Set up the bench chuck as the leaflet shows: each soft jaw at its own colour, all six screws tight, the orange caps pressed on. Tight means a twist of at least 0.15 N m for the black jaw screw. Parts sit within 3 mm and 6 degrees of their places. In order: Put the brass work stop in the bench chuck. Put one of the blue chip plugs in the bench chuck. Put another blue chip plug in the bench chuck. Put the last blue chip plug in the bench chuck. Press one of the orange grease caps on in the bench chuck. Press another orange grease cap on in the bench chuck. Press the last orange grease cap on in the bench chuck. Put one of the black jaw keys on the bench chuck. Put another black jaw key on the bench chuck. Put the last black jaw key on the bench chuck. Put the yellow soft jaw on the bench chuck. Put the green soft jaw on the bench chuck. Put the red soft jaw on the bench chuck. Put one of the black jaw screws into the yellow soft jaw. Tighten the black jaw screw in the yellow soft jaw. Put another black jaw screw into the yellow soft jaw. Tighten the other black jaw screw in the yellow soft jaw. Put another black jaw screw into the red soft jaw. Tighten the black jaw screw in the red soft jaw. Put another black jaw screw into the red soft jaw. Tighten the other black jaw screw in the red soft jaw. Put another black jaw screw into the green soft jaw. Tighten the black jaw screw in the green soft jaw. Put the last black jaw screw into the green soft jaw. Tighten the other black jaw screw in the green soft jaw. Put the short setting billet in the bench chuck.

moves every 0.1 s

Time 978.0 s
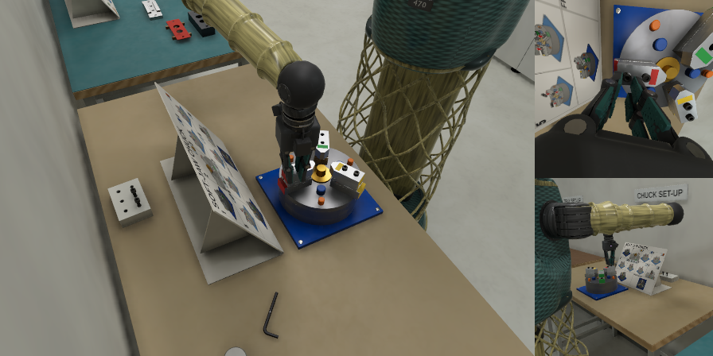C550 R515665398500600500597500524017e449584497

R500500500
hold
R500499500500501500483
R499500500500508500500
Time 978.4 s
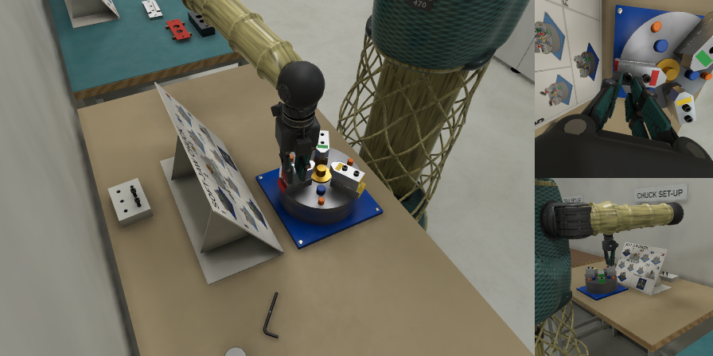C550 R515665398500600500597500524013e449584497

R497500500500518500500
R495500500500532500500e499505503
R493500501500544500500e498505505
R492500502500550500500e497504507
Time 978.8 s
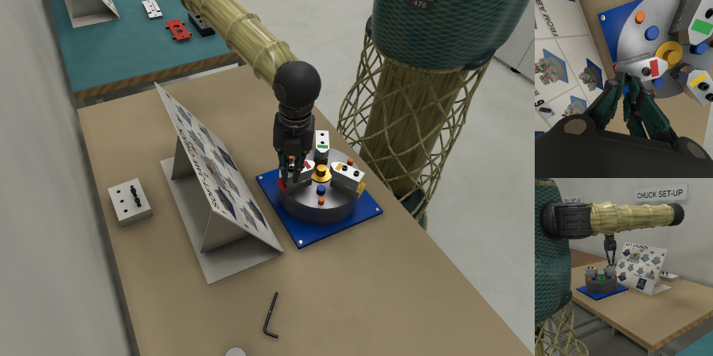C550 R513665398500600500598500478010e449585498

R493500504500551500500e498504506
R494500505501551500500e498503506
R495501506501551499500e497504508
R496501507500551500500e497503508
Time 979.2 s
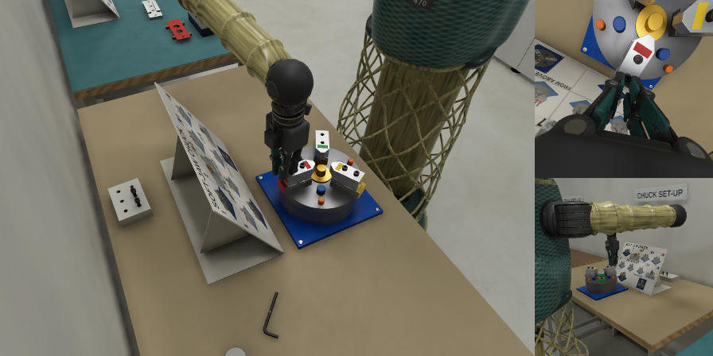C550 R510665400501600500554500416010e448587502

R497500508500551500500e498503507
R499501508501550500500e498503506
R501501508501549500500e498505506
R502501507500549500500
